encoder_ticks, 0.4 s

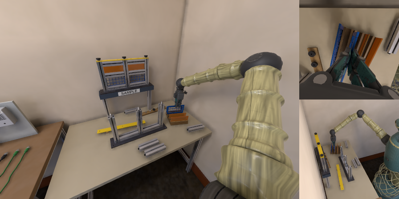R joints 149 55 1 87 126 61 -69, 684 -701 139, -1 0 -100, -92 40 1, 5. Torso joints 554. Base. Head -31 30. Camera 128 -53 678, 74 -44 -50, -51 -86 0
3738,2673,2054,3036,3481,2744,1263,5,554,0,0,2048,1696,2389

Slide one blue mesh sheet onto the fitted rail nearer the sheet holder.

3761,2611,2090,3078,3512,2769,1285,0,555,0,0,2048,1696,2389
